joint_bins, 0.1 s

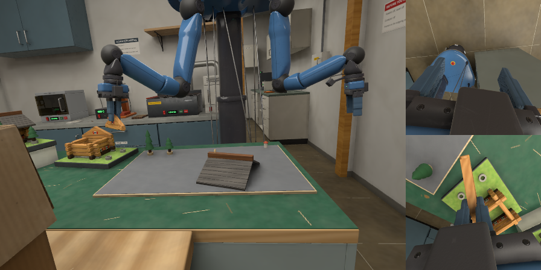R joints 52 12 108 1 -113 -90, 349 -560 170, 9 -10 -99, 61 -78 14, 13. L joints 35 -5 118 0 -108 27, 352 406 110, 7 5 -100, 88 -47 4, 94. Torso joints 843. Base. Camera 1175 -316 271, -97 9 -23, 11 99 -7

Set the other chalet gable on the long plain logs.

134 137 113 128 129 108 0 128 128 128 128 128 128 255 128 128 128 128
